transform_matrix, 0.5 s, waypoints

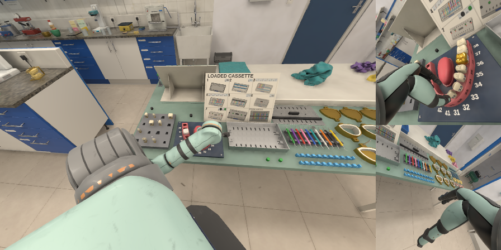R 439 -225 1041, 0 0 -100, 100 0 0, 81, tips 13 -10 103, 18 89 104, 3 90 105. L 369 361 862, 1 0 -100, -30 -95 0, 17, tips 13 -19 105, 13 -60 106, 6 -37 62. Base. Head 52 45. Camera 78 64 1430, 39 55 -74, 78 -62 -5
right matrix: 0.000 1.000 -0.003 0.439 1.000 0.000 -0.001 -0.225 -0.001 -0.003 -1.000 1.041; gripper: 0.081; thumb: 0.013 -0.010 0.103; index: 0.018 0.089 0.104; middle: 0.003 0.090 0.105
left matrix: 0.955 -0.297 0.005 0.369 -0.297 -0.955 -0.001 0.361 0.005 -0.001 -1.000 0.862; gripper: 0.017; thumb: 0.013 -0.019 0.105; index: 0.013 -0.060 0.106; middle: 0.006 -0.037 0.062
base: 0.000 0.000 0.000
head: 0.899 0.784

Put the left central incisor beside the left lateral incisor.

right matrix: 0.000 1.000 -0.003 0.438 1.000 0.000 0.000 -0.224 0.000 -0.003 -1.000 1.041
left matrix: 0.820 -0.572 0.006 0.247 -0.572 -0.820 0.003 0.494 0.003 -0.006 -1.000 0.880; thumb: 0.013 -0.018 0.105; index: 0.013 -0.060 0.105; middle: 0.005 -0.037 0.062
head: 0.898 0.784
